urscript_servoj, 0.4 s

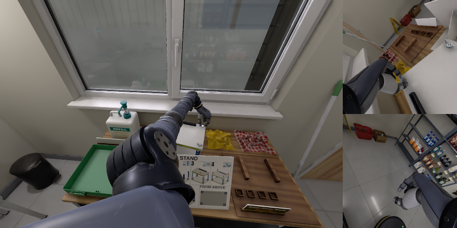R joints 88 10 -100 72 69 -110 142, 587 -106 341, 0 -1 -100, 13 -99 1, 7, tips 15 31 125, 16 62 125, 6 44 75, -9 41 66, -21 39 59. L joints 36 50 12 32 65 -85 -89, 484 627 214, -1 0 -100, -76 65 0, 5, tips 23 -32 125, 15 -61 126, 6 -44 74, -10 -40 66, -22 -39 60. Torso joints 867. Base. Head 72 39. Camera 75 81 829, 24 74 -63, 95 -31 0
servoj([1.5354, 0.1703, -1.7501, 1.2494, 1.2129, -1.9200, 2.4861]) # right
rq_move(237) # right
set_thumb([0.015, 0.031, 0.125]) # right
set_index([0.016, 0.062, 0.125]) # right
set_middle([0.006, 0.044, 0.075]) # right
set_ring([-0.009, 0.041, 0.066]) # right
set_little([-0.021, 0.039, 0.059]) # right
servoj([0.6260, 0.8655, 0.2154, 0.5628, 1.1429, -1.4836, -1.5545]) # left
rq_move(241) # left
set_thumb([0.023, -0.032, 0.125]) # left
set_index([0.015, -0.061, 0.126]) # left
set_middle([0.006, -0.044, 0.074]) # left
set_ring([-0.010, -0.040, 0.066]) # left
set_little([-0.022, -0.039, 0.060]) # left
set_torso([0.867])
set_base([0.000, 0.000, 0.0000])
set_head([1.2571, 0.6807])

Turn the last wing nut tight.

servoj([1.5323, 0.1612, -1.7515, 1.2335, 1.2110, -1.9164, 2.4801]) # right
set_thumb([0.015, 0.031, 0.124]) # right
set_ring([-0.009, 0.041, 0.065]) # right
servoj([0.2634, 0.7849, 0.4320, 1.0392, 1.0498, -1.2728, -0.9284]) # left
rq_move(255) # left
set_thumb([-0.005, -0.040, 0.119]) # left
set_index([0.017, -0.048, 0.122]) # left
set_middle([0.006, -0.044, 0.075]) # left
set_ring([-0.010, -0.040, 0.067]) # left
set_little([-0.021, -0.039, 0.060]) # left
set_torso([0.868])
set_base([0.000, 0.000, -0.0005])
set_head([1.2546, 0.6812])
